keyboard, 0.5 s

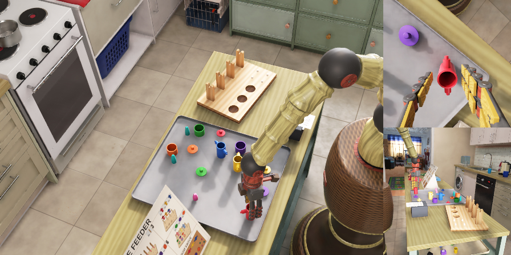R 108 1505 834, 0 100 0, 28 0 -96, 58. Base. Camera 1580, -6 77 63, 100 7 0

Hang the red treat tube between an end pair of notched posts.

> f6 q1 x26
